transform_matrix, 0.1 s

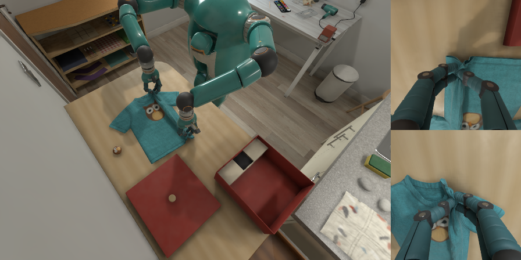R 473 -40 41, 1 -1 -100, -98 20 -1, 0, tips 0 -9 146, 12 4 147, -12 5 147. L 535 274 41, 0 1 -100, 98 -22 0, 0, tips 0 10 145, 12 -4 146, -12 -5 146. Base. Camera 821 573 799, -37 -32 -87, -68 74 1
right matrix: -0.201 -0.980 0.006 0.473 -0.979 0.201 -0.012 -0.040 0.011 -0.009 -1.000 0.041; gripper: 0.000; thumb: 0.000 -0.009 0.146; index: 0.012 0.004 0.147; middle: -0.012 0.005 0.147
left matrix: 0.219 0.976 -0.003 0.535 0.976 -0.218 0.007 0.274 0.006 -0.005 -1.000 0.041; gripper: 0.000; thumb: 0.000 0.010 0.145; index: 0.012 -0.004 0.146; middle: -0.012 -0.005 0.146
base: 0.000 0.000 0.000

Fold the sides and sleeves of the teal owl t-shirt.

right matrix: -0.210 -0.978 -0.002 0.475 -0.978 0.210 -0.014 -0.042 0.014 -0.001 -1.000 0.054; thumb: 0.000 0.017 0.130; index: 0.012 -0.017 0.135; middle: -0.012 -0.016 0.135
left matrix: 0.218 0.976 -0.006 0.538 0.976 -0.218 0.007 0.273 0.005 -0.007 -1.000 0.053; thumb: 0.000 -0.016 0.130; index: 0.012 0.016 0.136; middle: -0.012 0.014 0.136
